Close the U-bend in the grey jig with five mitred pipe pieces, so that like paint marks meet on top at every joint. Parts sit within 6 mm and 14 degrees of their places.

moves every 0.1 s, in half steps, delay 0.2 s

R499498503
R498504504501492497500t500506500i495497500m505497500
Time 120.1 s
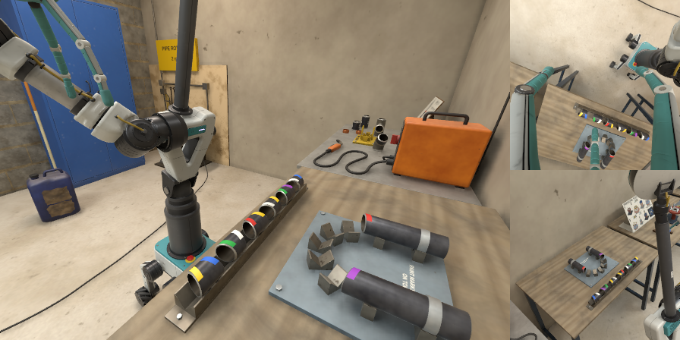C523 R409510356500600500561500579175t500404700i583548700m417548700e342480399

R493514504502478492500t500512500i490494500m510494500
R493532504501452483500t500512500i490494500m510494500
R494552506501420474500t500511500i491495500m509495500e442590451
R501572506498394466500t500511500i490495500m510495500e435594470
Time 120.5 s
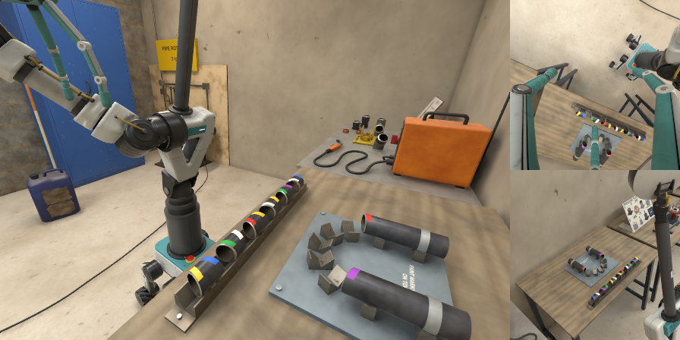C523 R408512356504600501552497585157t500415700i574542700m426542700e339484397

R507584507493378462500t500511500i490495500m510495500e434596488
R511590510486372457500t500511500i491495500m509495500e435604493
R516592511479370454500t500511500i491494500m509494500e438630472
R523590512472370454500t500511500i491494500m509494500e449636463
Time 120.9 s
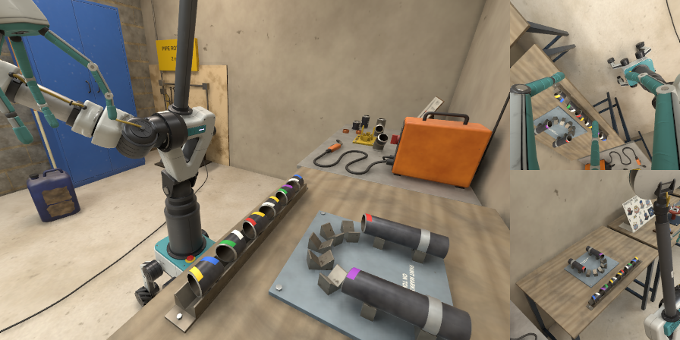C523 R410525357521597506492495600131t500429700i562536700m438536700e328499394

R532586511466372455500t500511500i490494500m510494500e465644446
R547580511459374459500t500511500i490495500m510494500e487638433
R561570512453376465500t500511500i490494500m510494500e505622424
R577560514449376470500t500510500i490495500m510495500
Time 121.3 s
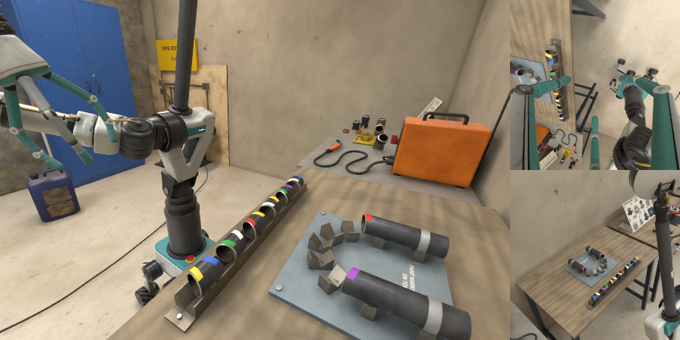C523 R415539358539591512431520569102t500444700i550529700m450529700e321521387

R591550515444378478500t500508499i490494499m510494499
R608542516443378483500t500501500i499499500m501499500
R622534515440378490500t500505499i495497499m505497499
R631528516444380497500t500499500i501501500m499501500
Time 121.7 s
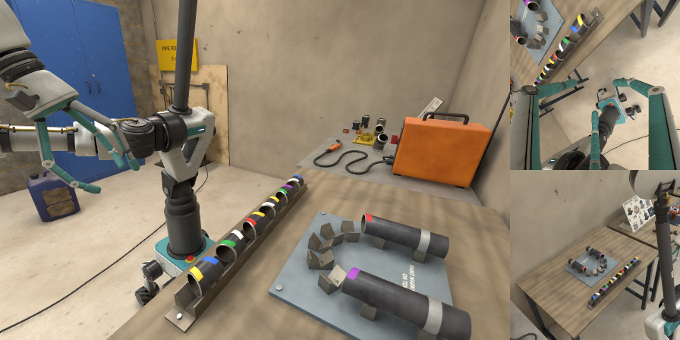C523 R429548360543589514410543502078t500454699i539523699m461522699e329535371

R636520516447386502500e702556344
R639516516452390506500e721544367
R649512517452386510500e721506401
R658514521453378515500e707464432
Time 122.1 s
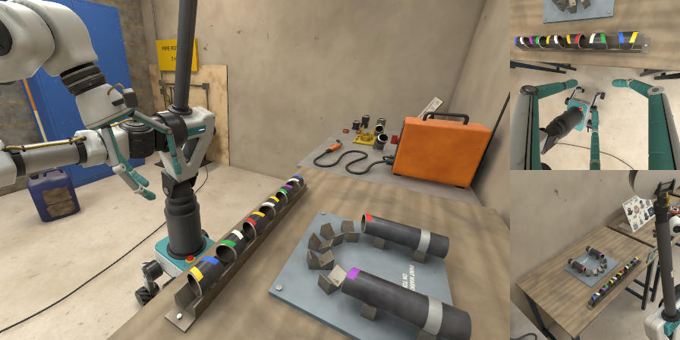C523 R449553361534593512431534436080t500453699i540523699m460523699e359544345

R662518521455372518500e689434460
R659524523460368519500e666416483
R650532519466368521500e641408501
R638544514472368519500e614402515
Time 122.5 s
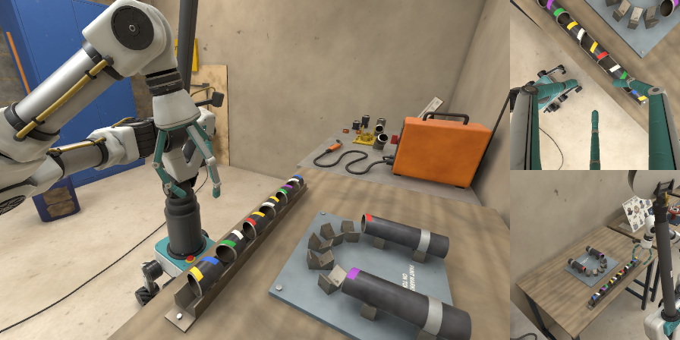C523 R477557364516599507498507400080t500453699i540523699m460523699e393536336

R617554511477370516500e600426519
R594560508485376514500e587462515
R567560506490394511500e566492509
R543552505495416508500e543514502
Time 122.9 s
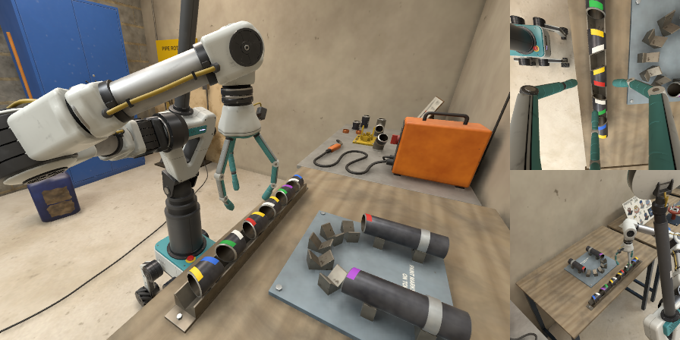C523 R494565365504600501557499418080t500453699i540523699m460523699e412523338

R521536504498444504500e521514499
R507520503498468501500e508514498
hold
hold
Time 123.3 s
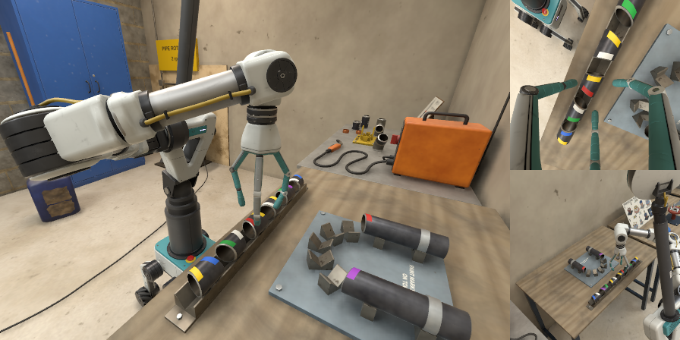C523 R499572365500600500584500445080t500453699i540523699m460523699e418524339

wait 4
R499496505
R500494507
hold
hold
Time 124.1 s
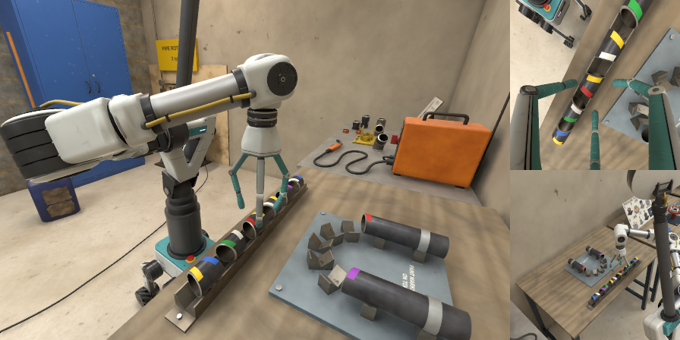C523 R499573365500600500585500447080t500453699i540523699m460523699e418524339

hold
R499500503
R499510503
R499524505
R499538505
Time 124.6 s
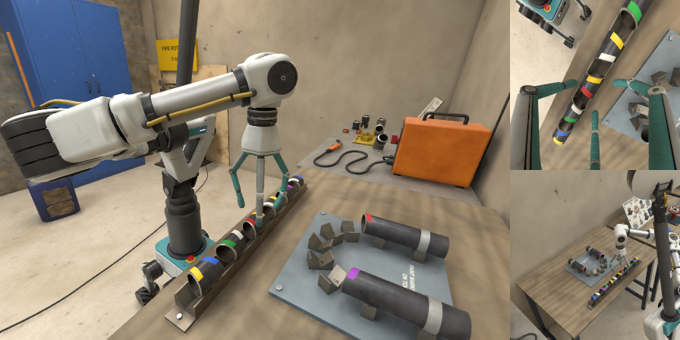C523 R499572366500600500585500447080t500453699i540523699m460523699e418524339

R499548505i500499500
R500548504t500505500i494496500m506496500
R499540503t500502500i498499500m502499500
R499528503t500507500i494497500m506497500
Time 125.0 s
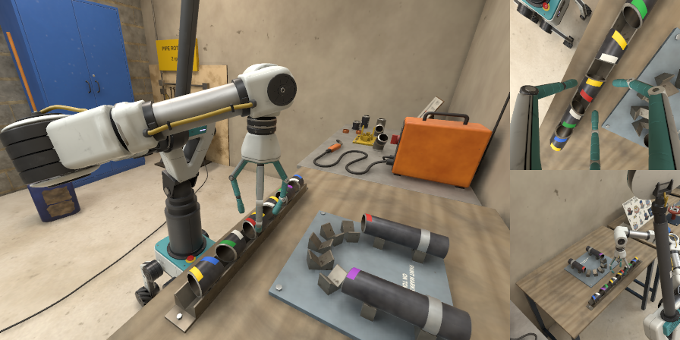C523 R499579366500600500585500447080t500453699i540523699m460523699e417528338

R499516503t500510500i496498500m504498500
Rt500511500i492495500
Rt500499500i496498500m504497500
Ri500500501m504497500
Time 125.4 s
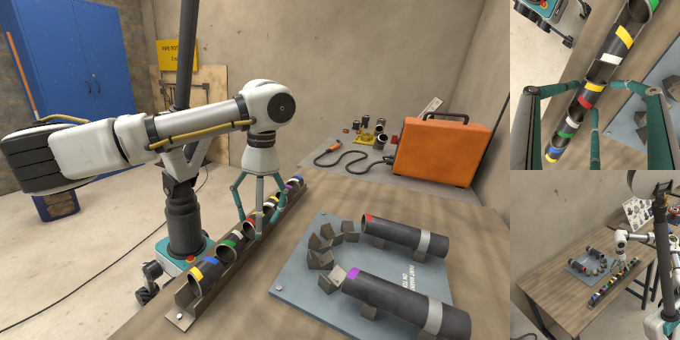C523 R498584366500600500585500447064t500461700i533519699m467519699e417529337

Ri502500500
Rt500504500i497498500
Rt500510499i489494498m508495498
Rt500515497i483490496m515491496
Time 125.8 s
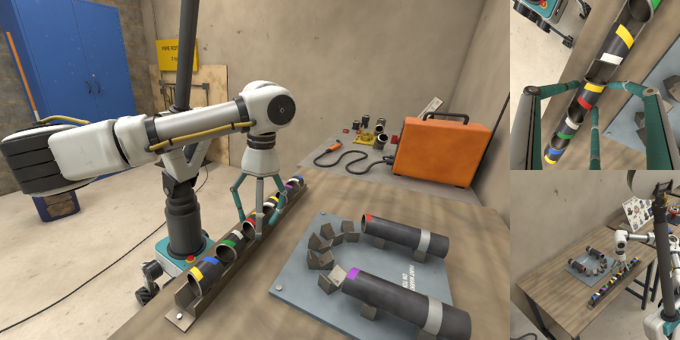C523 R499584366500600500585500447063t500458699i533519700m470518699e417530337

Rt500516497i484490496m516490496
R501494502t500519497i489489497m512489497
R501488502t500517497i493489498m507489498
R499476503i495488498m505488498
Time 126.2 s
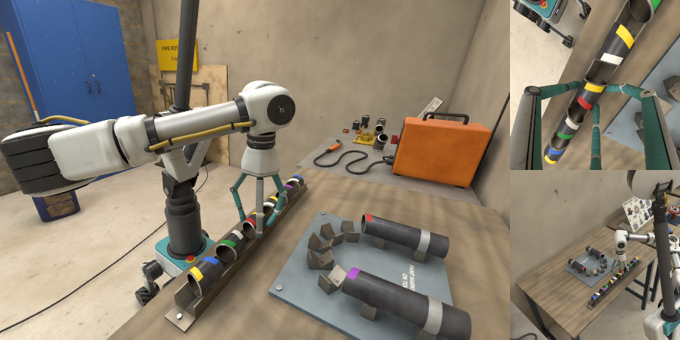C523 R499584366500600500585500447049t500461699i521516698m479516698e417530337

R499458503i495487497
R500442504500506500500m505487497
R506430506500520500500e508466509
R514428508500546500500i496487498m504487498e514460512
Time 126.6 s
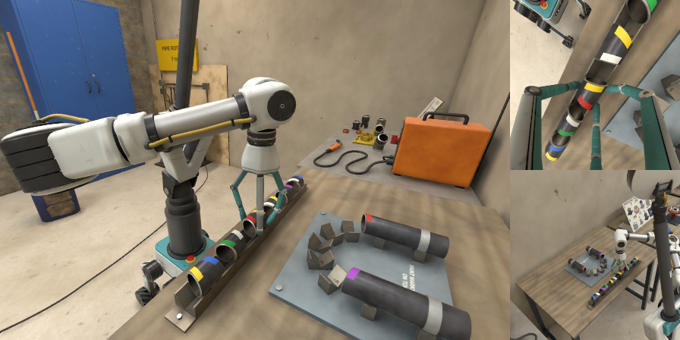C523 R499580366500600500585500447049t500461699i521516698m478516698e417528338

R525428510500580500500e520438521
R538436512500608500500i498487498m503487498e526438524
R551446514499626498500e537444527
R560460515499634498500i498486498m502486498e552456527
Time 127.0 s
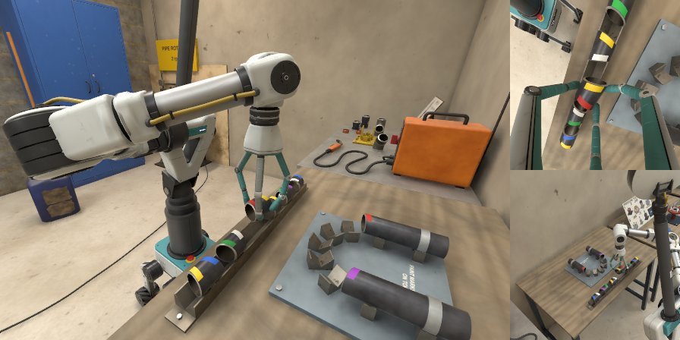C523 R501569367500600500566500425049t500460699i522516699m478516698e421519341

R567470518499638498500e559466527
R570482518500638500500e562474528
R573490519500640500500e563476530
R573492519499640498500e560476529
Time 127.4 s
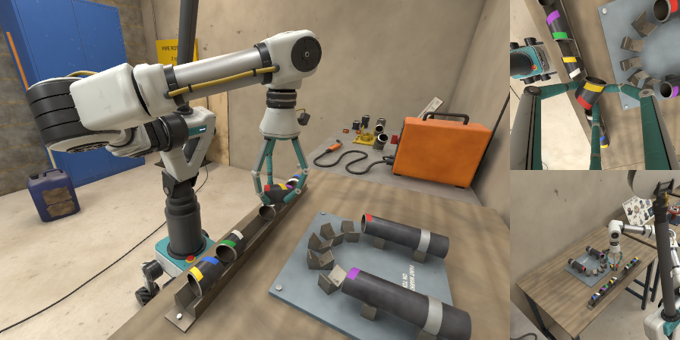C523 R511563369500600500499500400050t500459699i522515699m478515698e429512346

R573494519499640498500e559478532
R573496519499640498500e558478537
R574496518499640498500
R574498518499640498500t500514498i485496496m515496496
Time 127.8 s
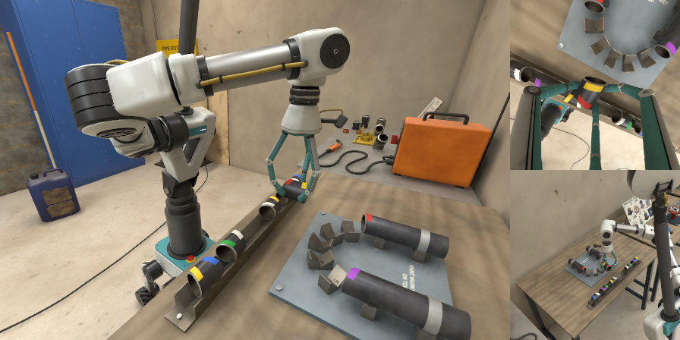C523 R524563371500600500423500436039t500469698i521508698m478508698e439508351

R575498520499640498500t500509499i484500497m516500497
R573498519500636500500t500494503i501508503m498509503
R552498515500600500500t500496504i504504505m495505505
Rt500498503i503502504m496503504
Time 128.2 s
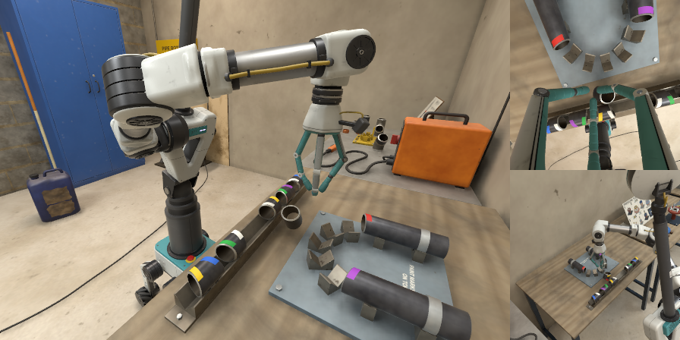C523 R535563374500600500400500499009t500483696i507504694m492504694e449505358

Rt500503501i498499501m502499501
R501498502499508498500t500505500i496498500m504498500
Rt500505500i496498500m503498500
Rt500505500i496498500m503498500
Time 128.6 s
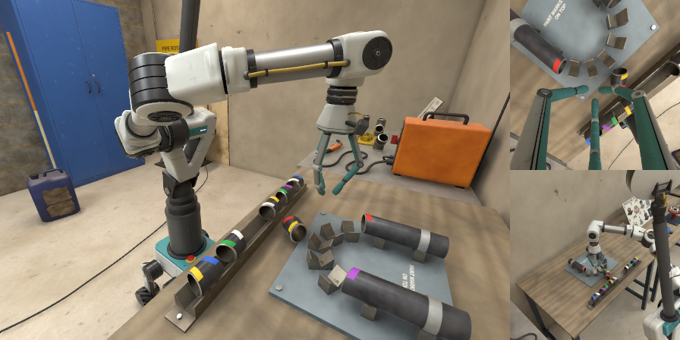C523 R540563375500600501405500532021t500479700i512507699m487508699e453505361

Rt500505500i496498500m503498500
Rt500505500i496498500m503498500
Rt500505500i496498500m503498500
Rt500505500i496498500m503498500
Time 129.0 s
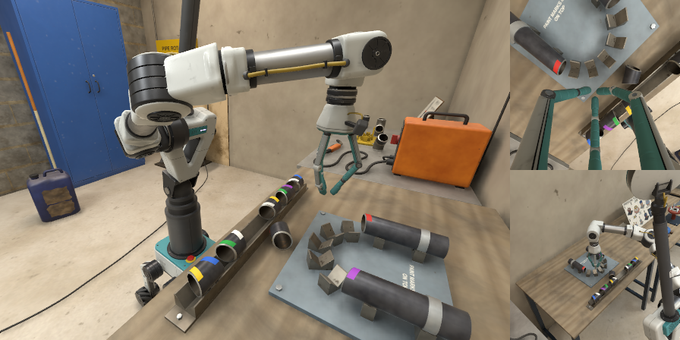C523 R540563375500600500406500533010t500486700i507504699m490506699e452505361

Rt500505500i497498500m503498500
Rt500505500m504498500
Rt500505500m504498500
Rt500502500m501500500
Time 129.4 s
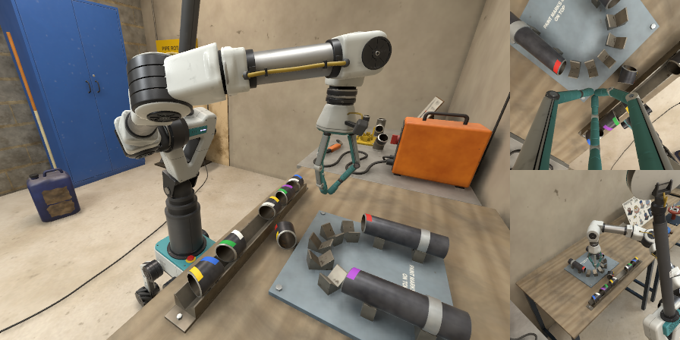C523 R540563375500600500406500533001t500492700i504503700m493504699e452505361

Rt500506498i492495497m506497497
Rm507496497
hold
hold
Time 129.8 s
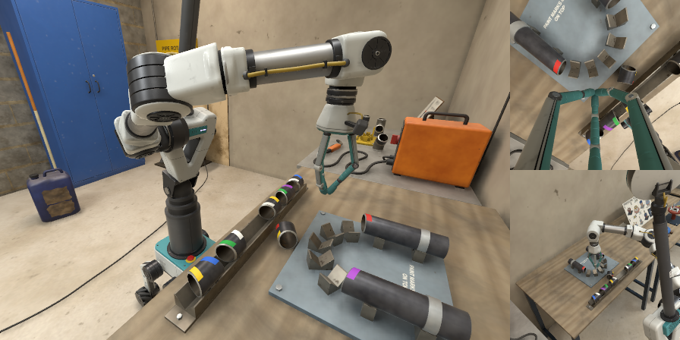C523 R540563375500600500406500533000t500494700i504503700m494503700e452505361

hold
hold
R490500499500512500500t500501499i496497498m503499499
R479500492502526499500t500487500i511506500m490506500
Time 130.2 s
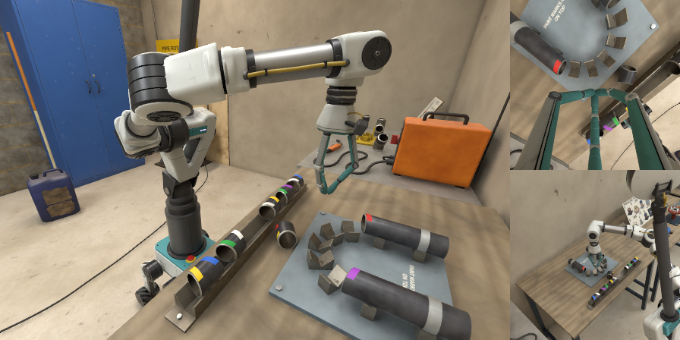C523 R540563375500600500406500533000t500494700i504503700m494503699e452505361

R455504480505552497500t500470500i526515500m475515500
R435506470507576496500t500470500i531518500m471517500
R413510461507594493500t500478500
R401516457509604492500
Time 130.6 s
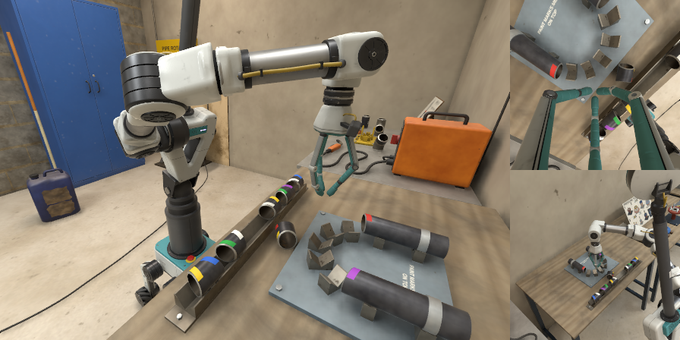C523 R536563373501600501413500549038t500473700i520512700m479512700e446505356

R399530456508608490500e373510446
R407544458506608491500
R431556472505598492500
R457560484503584493500
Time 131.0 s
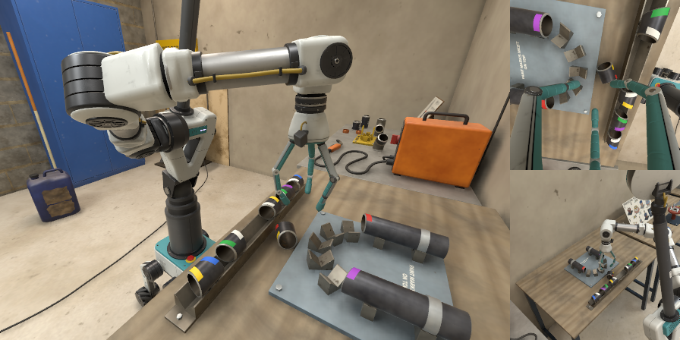C523 R521567365508600503453501588070t500459700i536521700m464521699e426506347

R480550494501558495500
R493532500501536497500
hold
hold
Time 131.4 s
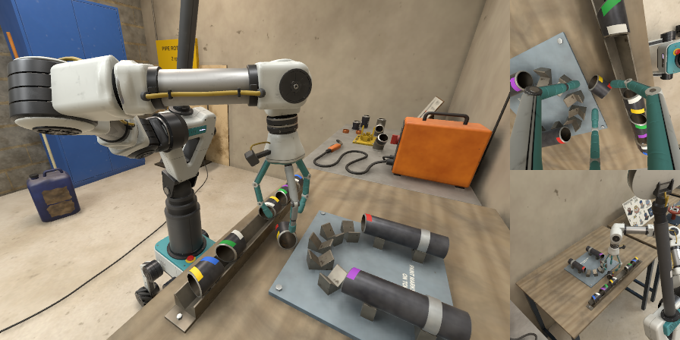C523 R515576362513599500495500600070t500459700i536521700m464521699e418508345

hold
R499498503
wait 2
R501510502
R504522502
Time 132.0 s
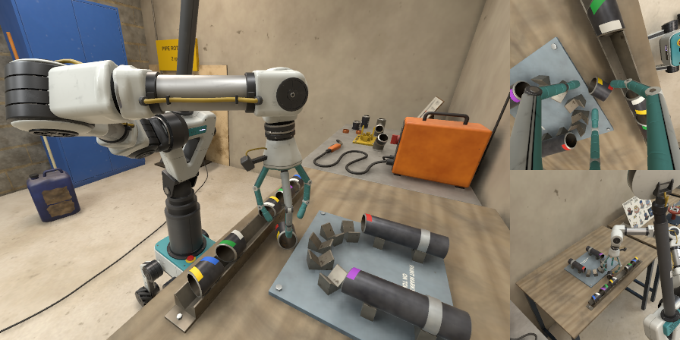C523 R514577362513599500500500600070t500459700i536521700m464521699e418508344

R504538502
R507546503t500501499i499500500
R505546504t500506499i494496499m506496499
R505538504t500503500i498499500m502499500e507514496
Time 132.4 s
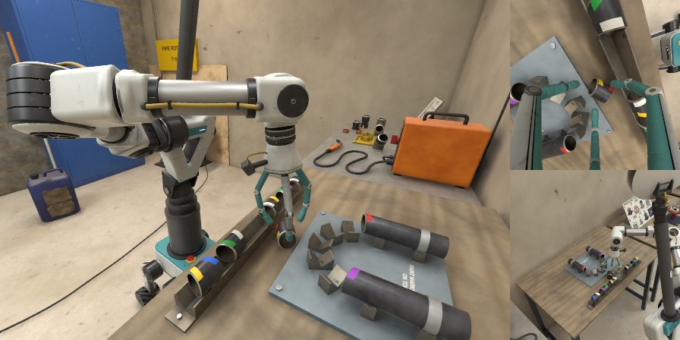C523 R515581362513599500499500600070t500459700i536521700m464521699e418510344

R504526502t500507500i495497500m506497500
R501516502t500510500i492495500m508496500
Rt500512500i490494500m510494500
Rt500511500i495497500m505497500
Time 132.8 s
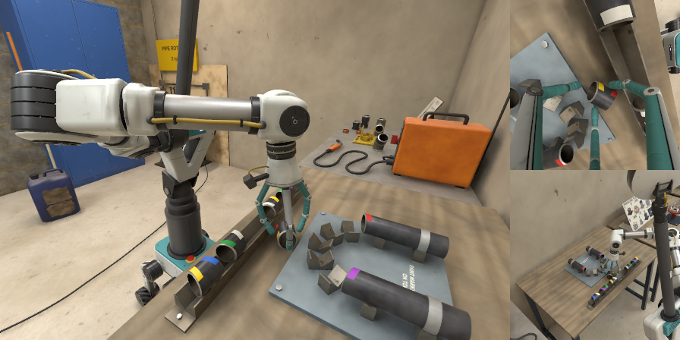C523 R516588362513599500499500600055t500467699i530517699m470517699e419512343

Rt500501499i494498499m506497499
Rt500503497i488494496m513494496
Rt500508496i480490494m520490494
Rt500509497
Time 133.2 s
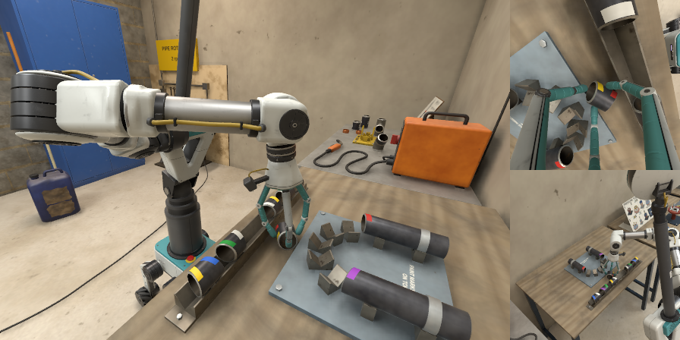C523 R516588362513599500499500600047t500475699i528515700m471515700e419512343

Rt500505499i481493495
R501498502
hold
hold
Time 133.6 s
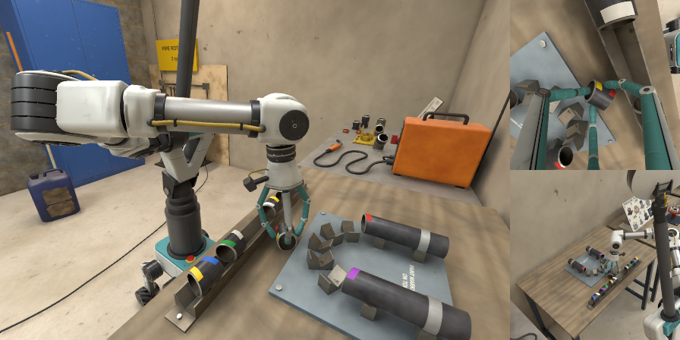C523 R516589362513599500499500600038t500484695i529511699m473510698e419512343

hold
hold
R501494502
R501488502
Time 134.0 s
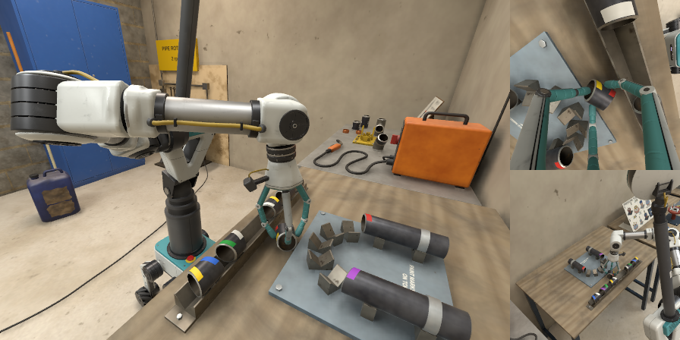C523 R516588362513599500499500600038t500484696i529510699m473509698e419512343

R504484502500494504500
R506480506500484512500
R516478518497466525500
R529478536492450537500m518497496
R543482558488438545500
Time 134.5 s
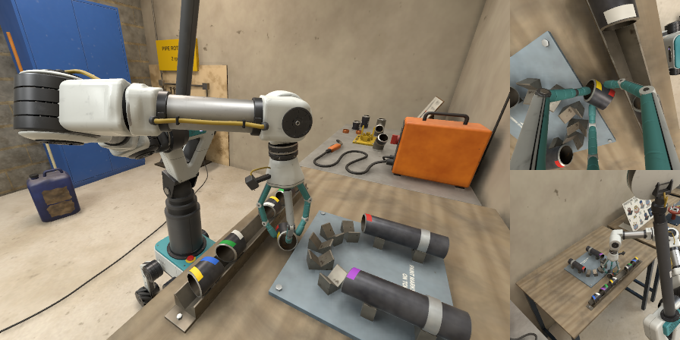C523 R516587362509600501495500600037t500484696i528510699m473508698e424511345

R550490575484432550500
R552494585479428550500
R551498591474428549500
R548500595467428546500e649486629
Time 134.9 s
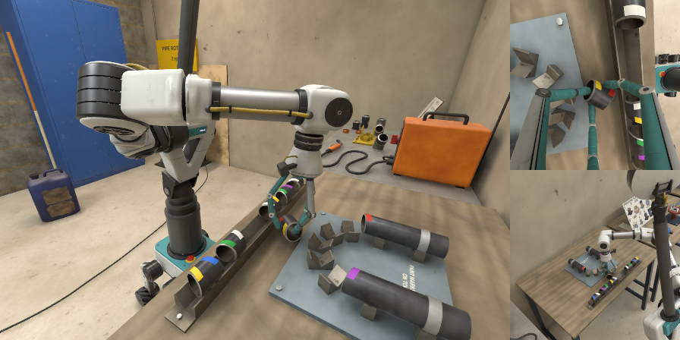C523 R521585370485599493462501592037t500484696i528509699m473508698e448507356

R546502594465430542500e627488636
R539504587464436534500
R530506573469446526500
R519506550477462516500
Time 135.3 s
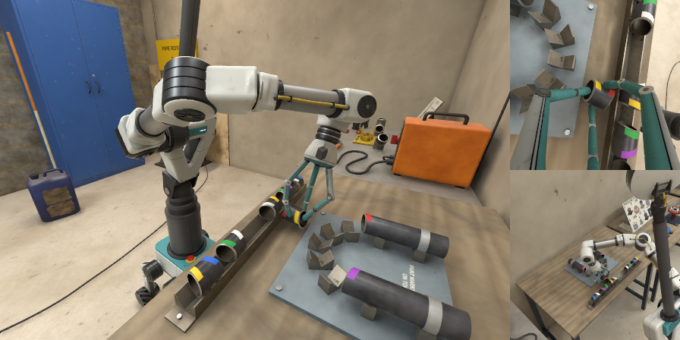C523 R529585384468588464425500567037t500484696i528509699m472508698e470505377

R509504530486478511500
R501502513493490504500
hold
R499498503
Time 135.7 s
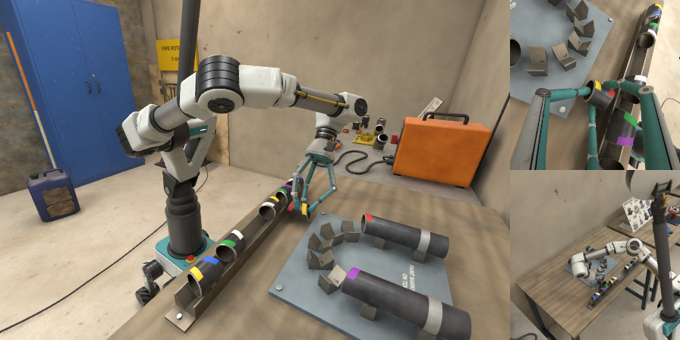C523 R531585389469581450415500553037t500484696i528509699m472508698e476504386

hold
hold
hold
hold
hold
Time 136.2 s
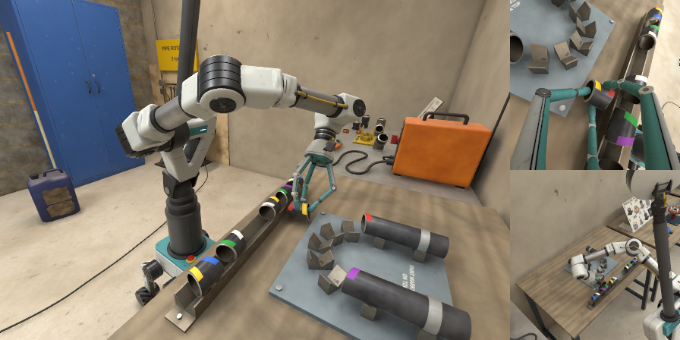C523 R531586389469581450415500553037t500484696i528509699m472508698e476504386

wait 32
R499504503503500505500
R501510502505500509500
R501514502505500509500
R501512502
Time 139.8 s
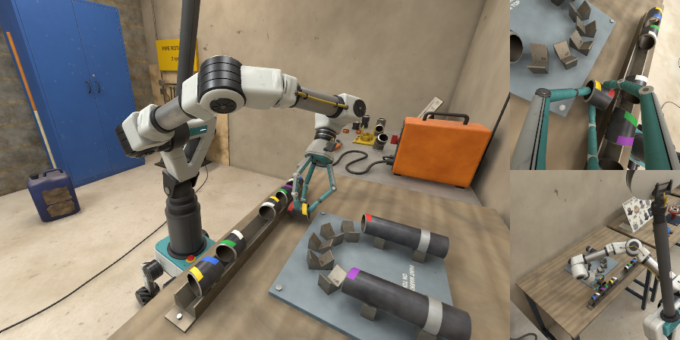C523 R531586389467581451415498553037t500484696i528509699m472508698e477505386

R499506503
R499502503i482496496m518496496
Rt500494501i488499497m511499497
Rt500483503i500506500m500506500
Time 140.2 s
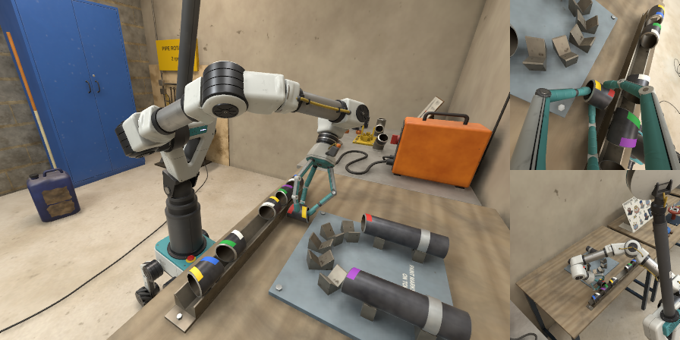C523 R531588389466581452415495553037t500484696i527509699m472508698e478507386

Rt500477504i508511501m492510501
Rt500482503i509511501m492511501
Rt500491501i509508501m493510501
Ri503503500m497505500
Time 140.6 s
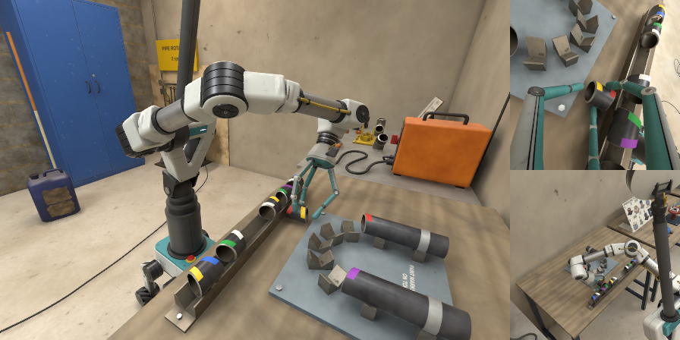C523 R531588389466581452415495553066t500460700i535520699m466518699e478507386

R499500503m498504501
Ri499499500
Rm497502501
hold
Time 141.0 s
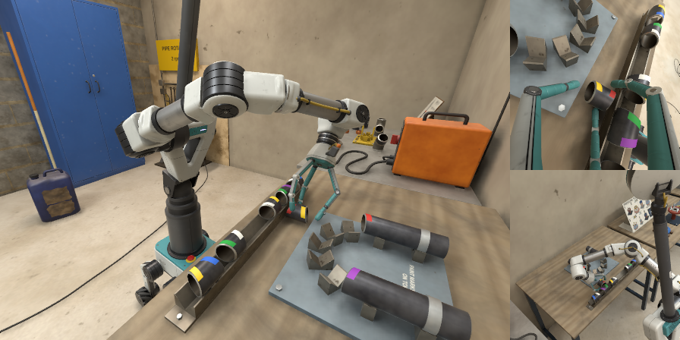C523 R532588389466581452415495553070t500459700i536521699m466521699e478507386

Rm496502500
Rm495502500
hold
Rm495502501
R499498503503500498500
R498498501510500494500m494502501
R496496498522500486500
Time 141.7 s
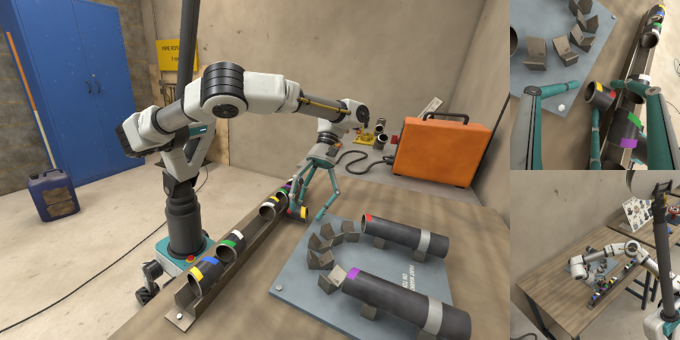C523 R531589389466581452415495553069t500459700i536521700m466521699e478507386

R495494491534500479500
R493492488545500470500m494501501
R492492486550502467500
R492494486554502465500m501499500
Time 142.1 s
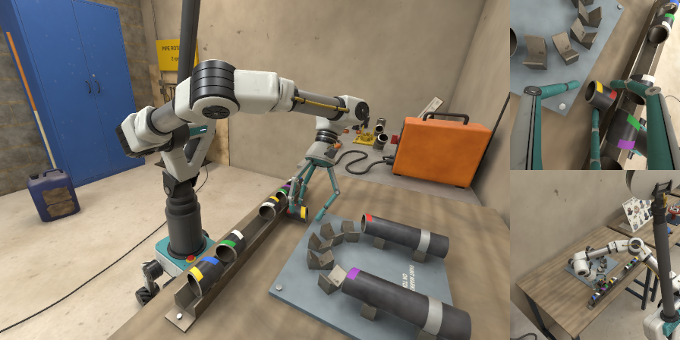C523 R532589389474590466415495552073t500459700i536521700m461522700e470507376

R492494486554502465500m504498499
R493496488554502465500
R492496486554502465500
R492498486555500464500
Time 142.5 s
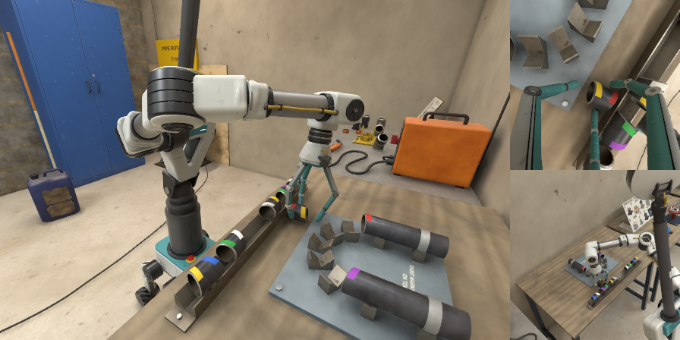C523 R532589388493600494414497551071t500459700i536521700m463521699e454512358

R492500486555500464500m501500500e392578418
R492502486555500464500
R493502488554502465500
R494502490548502468500
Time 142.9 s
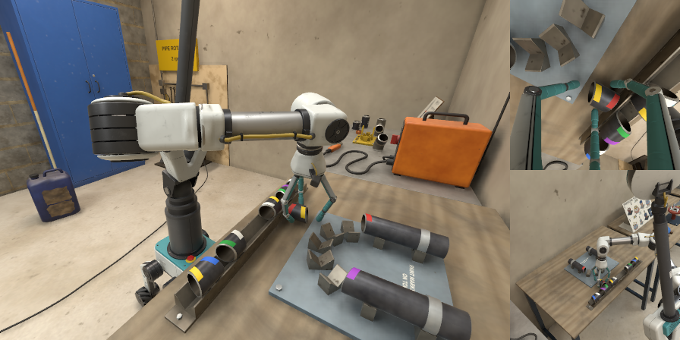C523 R532589388513596525414498551070t500459700i536521700m464521699e437523344

R493500493538502474500
R497500495525500483500t500506500i495497500m505498500
R498500501513500490500t500511500i491494500m510495500
Rt500512500i490494500m510494500
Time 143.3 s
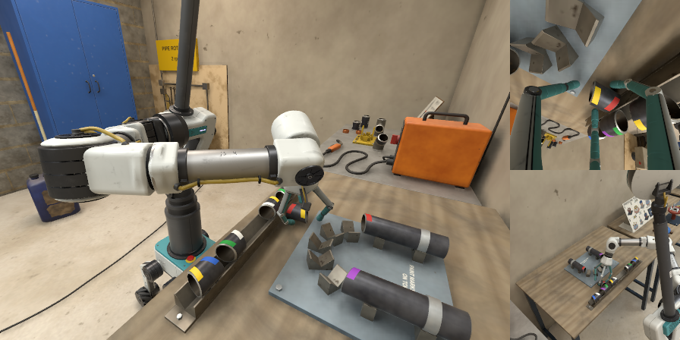C523 R532589387527585545414500551068t500460700i534520699m465520699e425535338

Rt500512500i490494500m510494500
R499498503t500501499i497499499m503499499
Rt500503498i491496497m509496497
Rt500507497i484493495m516492495
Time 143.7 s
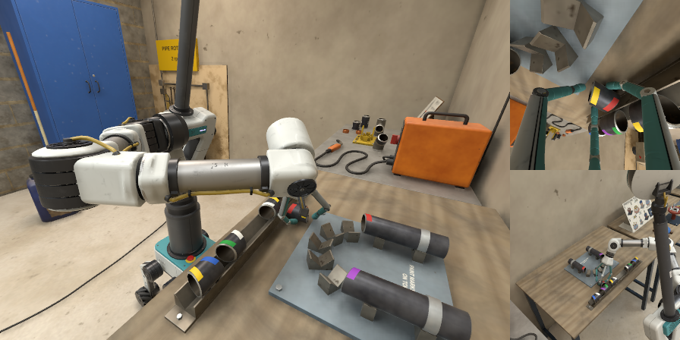C523 R532589387529583547414500551048t500474700i529515700m471515700e423536338

Rt500512497i480490495m520490495
Rt500508498i481492495
hold
hold
